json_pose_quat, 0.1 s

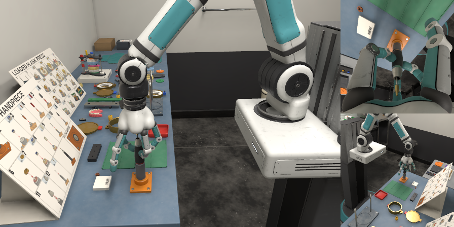R 481 67 114, 0 -1 -100, -91 42 0, 19, tips 0 -18 132, 89 -29 145, 11 14 133, -10 14 132, -89 -28 145. Base. Camera 392 720 558, -1 -90 -44, -100 1 -1
{"arm": {"position": [0.481, 0.067, 0.114], "rotation": [0.004, 0.539, -0.842, 0.003], "gripper": 0.019, "thumb": [0.000, -0.018, 0.132], "index": [0.089, -0.029, 0.145], "middle": [0.011, 0.014, 0.133], "ring": [-0.010, 0.014, 0.132], "little": [-0.089, -0.028, 0.145]}, "base": [0.000, 0.000, 0.000]}

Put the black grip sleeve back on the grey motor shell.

{"arm": {"position": [0.481, 0.067, 0.110], "rotation": [0.003, 0.539, -0.842, 0.003], "gripper": 0.005, "thumb": [0.000, -0.006, 0.123], "middle": [0.004, 0.003, 0.124], "ring": [-0.004, 0.004, 0.124]}}
